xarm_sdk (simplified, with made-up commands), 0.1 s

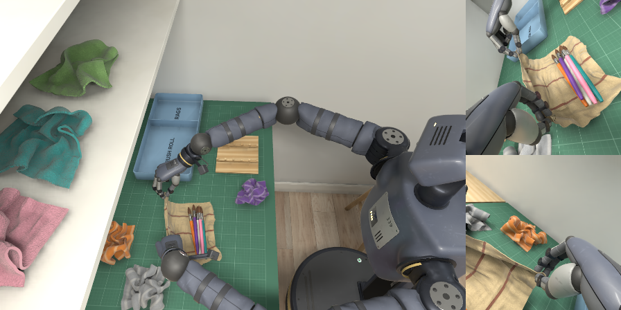R 769 -153 872, 18 28 -94, 91 32 27, 0, tips 16 42 123, 23 55 125, 6 55 124, -10 42 58, -22 41 52. L 706 56 840, 12 4 -99, -30 95 0, 0, tips 16 -42 122, 23 -57 124, 7 -58 124, -10 -43 56, -22 -42 51. Base. Camera 513 447 1840, 3 -63 -78, -100 -4 0
right.set_servo_cartesian([769.2, -153.0, 872.4, 164.2, -11.2, 112.6])
right.set_gripper_position(0)
right.move_thumb(15.9, 41.9, 122.7)
right.move_index(23.4, 55.3, 125.1)
right.move_middle(6.4, 54.6, 124.3)
right.move_ring(-10.0, 42.0, 57.7)
right.move_little(-21.6, 41.3, 52.4)
left.set_servo_cartesian([706.0, 56.4, 839.6, -179.9, 7.0, -162.3])
left.set_gripper_position(3)
left.move_thumb(15.5, -42.3, 121.9)
left.move_index(23.4, -57.3, 124.1)
left.move_middle(6.6, -58.0, 123.8)
left.move_ring(-10.4, -43.2, 55.6)
left.move_little(-22.0, -41.8, 51.0)
base.move(0.0, 0.0, 0.0)

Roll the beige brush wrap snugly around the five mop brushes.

right.set_servo_cartesian([757.1, -154.0, 866.2, 162.6, -9.6, 111.3])
right.set_gripper_position(2)
right.move_thumb(15.4, 43.4, 122.5)
right.move_index(23.1, 53.9, 124.6)
right.move_middle(6.3, 53.8, 124.0)
right.move_ring(-10.5, 41.5, 58.2)
right.move_little(-21.2, 40.7, 52.4)
left.set_servo_cartesian([697.2, 57.0, 839.4, -179.9, 7.0, -162.8])
left.set_gripper_position(0)
left.move_thumb(15.9, -44.9, 120.9)
left.move_index(22.8, -56.0, 123.7)
left.move_middle(6.4, -56.5, 123.3)
left.move_ring(-10.6, -43.6, 55.3)
left.move_little(-21.5, -41.5, 51.6)
